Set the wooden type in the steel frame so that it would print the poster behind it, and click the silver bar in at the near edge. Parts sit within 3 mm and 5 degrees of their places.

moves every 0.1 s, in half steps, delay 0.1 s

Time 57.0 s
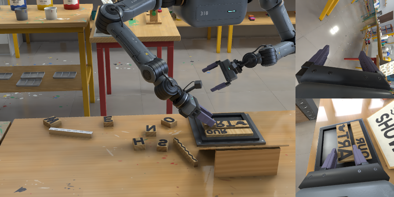C524 R560678591579562504505500400049e463593639 L570681699413549508467430564094e682651746

R500510500
R500512500
R500512500
R500508500
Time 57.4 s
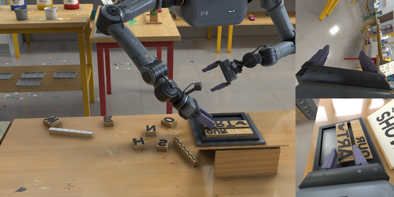C524 R560680591579561504505500400049e464593639 L570681699413549508467430563094e682651746

R500506500
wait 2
R500502500500500500510
R500502500500500500506
hold
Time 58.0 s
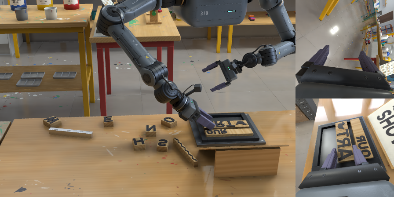C524 R560682591579561504505500400049e464594639 L570681699413549508467430563094e682651746

hold
hold
hold
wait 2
R500470500
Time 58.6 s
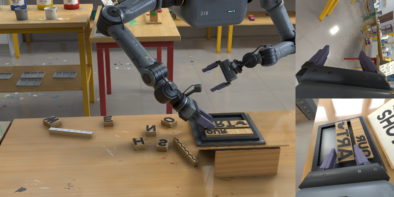C524 R560682591579561504505500400055e464594638 L570681699413549508467430563094e682651746

R496442496500504500472e479468513
R481438471500522496500e469472521
R467452445500540492500e460490538
R461472436500550492500e464502538
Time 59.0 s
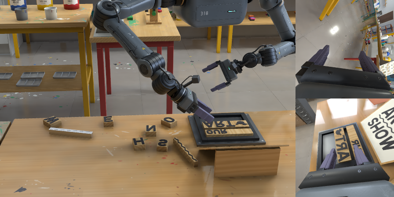C524 R557671586580560494493500400055e460590641 L570681699413549508467430564094e682651746

R459490434500554492500
R459498432498556494500
R457500432498556498500
R459500434500556500500
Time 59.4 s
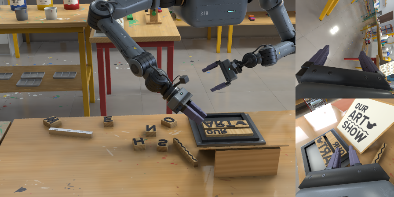C524 R548669571573556462454500411027e454591648 L570681699413549508467430563094e682651746

R459500436500556502500
R461502440502556504500
R461502442504556506500
R461506442506554506500
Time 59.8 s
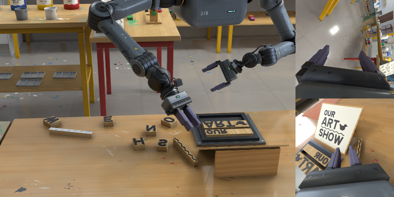C524 R539669558550558436421501438027e454592648 L570681699413549508467430563094e682651746

R465512448506548504500e529504471
R478524467504530502500e525504475
R491532486500514502500
R498524498
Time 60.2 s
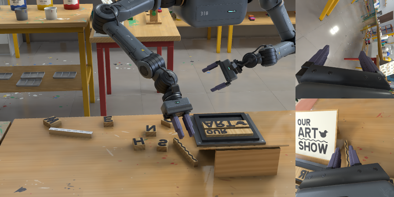C524 R532672548529561427407501463027e459593643 L570681699413549508467430564094e682651746

hold
hold
hold
hold
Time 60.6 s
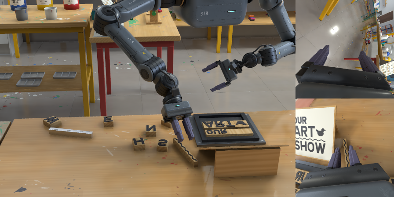C524 R532674548528561426406500465027e460595642 L570681699413549508467430564094e682651746

R500520500
R500540500
R500546500
R500538500
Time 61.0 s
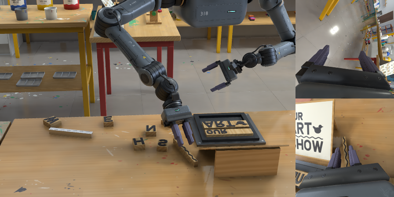C524 R532680548528561426407500464027e461597642 L570681699413549508467430563094e682651746

R498524500
hold
hold
R500500500502500500473
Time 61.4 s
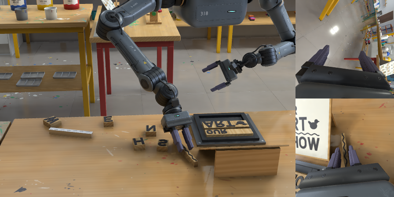C524 R532684548528561426407500464027e463599641 L570681699413549508467430563094e682651746

hold
hold
hold
hold
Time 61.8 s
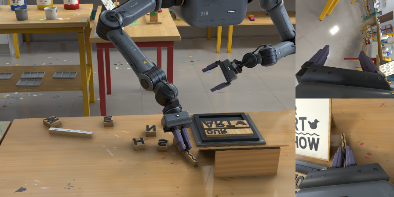C524 R532684548528562427407500464013e463599641 L570681699413549508467430563094e682651746

hold
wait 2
R500468502
R498438508500498500500
R492432534500486500500
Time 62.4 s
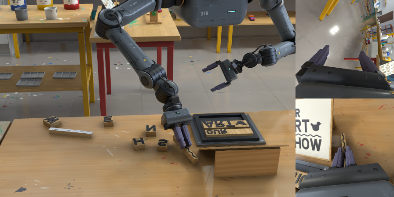C524 R532679549528562426407500464012e462598641 L570681699413549508467430563094e682651746

R487446567500474500500
R482466589500466500500
R482482595500462500500
R486488595500462498500
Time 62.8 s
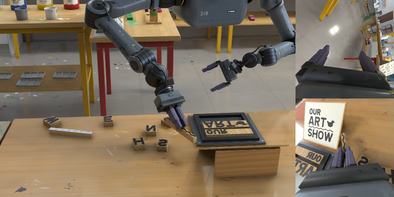C524 R529669564542562434416500446012e451591652 L570681699413549508467430563094e682651746

R488490593500462498500
R496492588500462500500
R506494584500462500500
R519494573500462498500
